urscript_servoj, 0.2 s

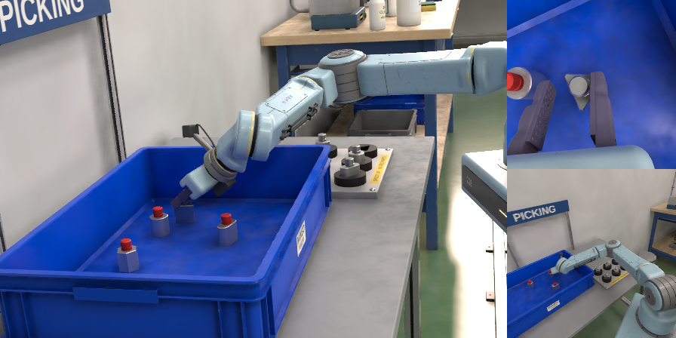R joints 43 93 82 98 65 -98 122, 723 -77 56, 67 -37 -64, -49 -87 -1, 35. Torso joints 518. Base. Camera 652 1331 542, -4 -95 -30, -99 7 -8
servoj([0.7556, 1.6289, 1.4396, 1.7191, 1.1305, -1.7043, 2.1296])
rq_move(131)
set_torso([0.518])
set_base([0.000, 0.000, 0.0000])

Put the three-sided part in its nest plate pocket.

servoj([0.7543, 1.6285, 1.4396, 1.7176, 1.1308, -1.7037, 2.1294])
rq_move(251)
set_base([0.000, 0.000, 0.0001])
